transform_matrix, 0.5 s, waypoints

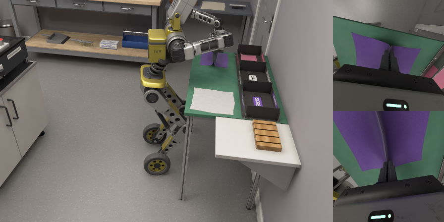R 359 122 40, 0 0 -100, 97 -24 0, 2. L 409 317 39, 1 0 -100, 97 -24 1, 3. Base. Camera -184 -1840 1002, 9 81 -58, 100 -8 4
right matrix: 0.237 0.971 0.000 0.359 0.971 -0.237 0.003 0.122 0.003 -0.001 -1.000 0.040; gripper: 0.002
left matrix: 0.238 0.971 0.008 0.409 0.971 -0.238 -0.001 0.317 0.000 0.008 -1.000 0.039; gripper: 0.003
base: 0.000 0.000 0.000

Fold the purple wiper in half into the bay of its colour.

right matrix: 0.238 0.971 -0.001 0.359 0.971 -0.238 0.001 0.121 0.001 -0.001 -1.000 0.058; gripper: 0.000
left matrix: 0.238 0.971 0.006 0.409 0.971 -0.238 -0.001 0.316 0.001 0.006 -1.000 0.056; gripper: 0.006
